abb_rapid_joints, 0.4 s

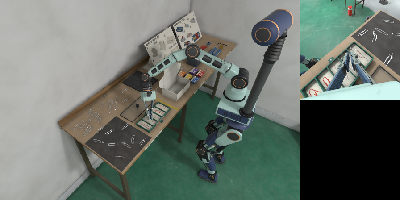R joints -8 62 28 70 14 61 54, 490 388 66, -38 49 -79, 64 75 17, 8. Torso joints 383. Base. Camera -19 1220 1186, 37 -61 -70, -86 -50 -2
MoveAbsJ [-8.4,61.5,28.0,70.4,14.4,61.2,53.5], vmax, fine, tool0;
g_MoveTo 8.0;
Set_torso [382.5];
Set_base [0.0,0.0,0.0];

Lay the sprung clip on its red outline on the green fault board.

MoveAbsJ [-8.2,64.0,26.1,61.9,7.5,78.9,45.5], vmax, fine, tool0;
g_MoveTo 0.0;
Set_base [-0.1,-0.1,0.0];
